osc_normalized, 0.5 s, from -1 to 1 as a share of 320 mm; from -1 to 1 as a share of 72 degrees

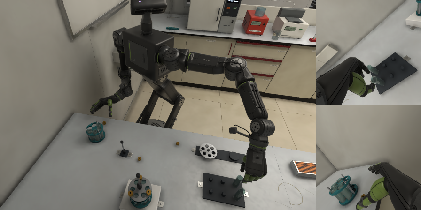R 413 -6 57, 79 48 -37, 56 -81 16, 96, tips 15 -12 123, 21 106 124, 4 106 125, -13 107 122, -28 104 102. L 233 785 113, 0 0 -100, -88 -48 0, 19, tips 15 -23 124, 15 -71 125, 6 -43 74, -10 -40 66, -21 -39 59. Base. Camera 726 740 824, -54 -49 -69, -68 73 1

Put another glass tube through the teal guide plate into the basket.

[0.000, 0.000, 0.000, 0.000, 0.000, 0.000, -1.00, 0.000, 0.000, 0.000, 0.000, 0.000, 0.000, 0.000, 0.000, 0.000, 0.000, 0.000, 0.000, 0.000, 0.000, 0.000, 0.003, -0.005, -0.013, 0.000, 0.000, 0.000, 0.60, 0.000, 0.000, 0.000, 0.000, 0.000, 0.000, 0.000, 0.000, 0.000, 0.000, 0.000, 0.000, 0.000, 0.000, 0.000, 0.000, 0.000, 0.000]
